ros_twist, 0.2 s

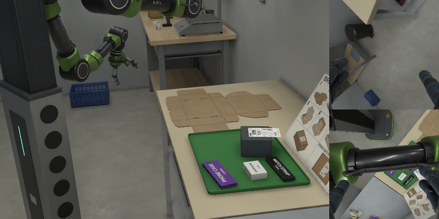R 271 -212 1487, -13 -7 -99, 98 12 -14, 114, tips 0 -67 146, 12 65 147, -12 65 147. L 576 411 946, 53 19 -83, -85 8 -52, 115, tips 0 67 146, 12 -65 147, -12 -65 147. Base. Camera -647 -1320 1589, 60 71 -38, 75 -66 -5

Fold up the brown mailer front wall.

right_twist: {linear: {x: 0.062, y: 0.063, z: -0.183}, angular: {x: -0.75, y: 1.31, z: 1.18}}
right_gripper: {position: 0.097}
right_thumb: {thumb_x: 0.000, thumb_y: 0.034, thumb_z: -0.003}
right_index: {index_x: 0.000, index_y: -0.031, index_z: -0.003}
right_middle: {middle_x: 0.000, middle_y: -0.031, middle_z: -0.003}
left_twist: {linear: {x: 0.003, y: 0.002, z: -0.002}, angular: {x: 0.00, y: 0.00, z: 0.00}}
left_gripper: {position: 0.097}
left_thumb: {thumb_x: 0.000, thumb_y: -0.032, thumb_z: 0.002}
left_index: {index_x: 0.000, index_y: 0.034, index_z: 0.002}
left_middle: {middle_x: 0.000, middle_y: 0.034, middle_z: 0.002}
cmd_vel: {linear: {x: 0.000, y: 0.000}, angular: {z: 0.00}}
